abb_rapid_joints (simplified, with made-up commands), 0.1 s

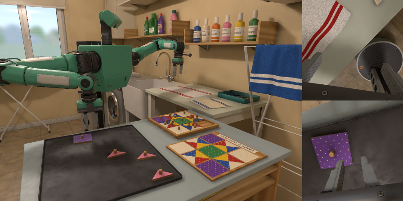R joints 95 101 -106 135 -98 83 -107, 327 -454 76, 0 1 -100, 63 78 1, 31. L joints -10 105 17 127 106 -87 40, 405 411 222, 0 0 -100, 0 -100 0, 110. Torso joints 643. Base. Camera 1021 -1093 439, -48 84 -26, 87 50 -1
T_ROB_R: MoveAbsJ [95.4,101.4,-106.0,135.1,-98.0,83.0,-106.7], v10, fine, tool0;
T_ROB_R: g_MoveTo 30.7;
T_ROB_L: MoveAbsJ [-9.9,105.1,17.3,126.9,106.1,-86.5,40.1], v10, fine, tool0;
T_ROB_L: g_MoveTo 110.0;
Set_torso [642.6];
Set_base [0.0,0.0,0.0];

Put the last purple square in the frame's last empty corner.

T_ROB_R: MoveAbsJ [93.6,107.1,-106.3,134.9,-99.5,82.1,-112.0], v300, fine, tool0;
T_ROB_L: MoveAbsJ [-10.2,105.3,17.3,126.8,106.1,-86.2,40.0], v20, fine, tool0;
